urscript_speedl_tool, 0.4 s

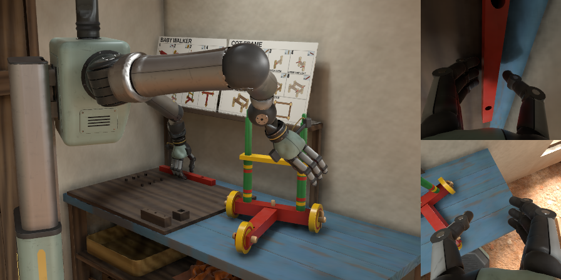R 277 428 1431, 60 77 22, 42 -7 -90, 65, tips 0 -42 145, 23 41 147, 0 41 147, -23 41 147. L -108 691 2301, 17 97 19, 67 -26 69, 43, tips 0 31 145, 23 -29 147, 0 -30 146, -23 -30 146. Base. Camera 731, 0 23 97, 100 0 0

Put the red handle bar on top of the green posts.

speedl(in_tool([0.000, 0.000, 0.000, 0.00, 0.00, 0.00]), a=5) # right
rq_move(121) # right
set_thumb([0.000, 0.000, 0.000]) # right
set_index([0.000, 0.000, 0.000]) # right
set_middle([0.000, 0.000, 0.000]) # right
set_ring([0.000, 0.000, 0.000]) # right
speedl(in_tool([0.000, 0.000, 0.000, 0.00, 0.00, 0.00]), a=5) # left
rq_move(188) # left
set_thumb([0.000, -0.014, 0.000]) # left
set_index([0.000, 0.015, 0.000]) # left
set_middle([0.000, 0.014, 0.000]) # left
set_ring([0.000, 0.013, 0.000]) # left
set_base([0.000, 0.000, 0.000])
